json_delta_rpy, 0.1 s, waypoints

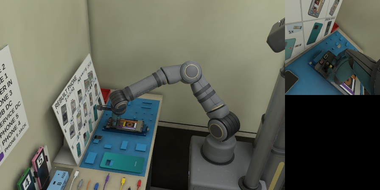R 535 -44 32, 12 15 -98, 2 -99 -15, 6, tips 14 26 91, 15 53 91, 5 36 62. Base. Camera 265 979 928, 12 -81 -57, -99 -16 3

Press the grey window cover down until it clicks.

{"arm": {"position": {"x": 0.8, "y": 0.5, "z": -4.4}, "rotation": {"roll": 0.0, "pitch": -0.1, "yaw": -3.3}, "thumb": {"thumb_x": -0.1, "thumb_y": 0.1, "thumb_z": 0.1}, "index": {"index_x": -0.1, "index_y": 0.5, "index_z": 0.5}, "middle": {"middle_x": -0.1, "middle_y": -0.1, "middle_z": -0.5}}}
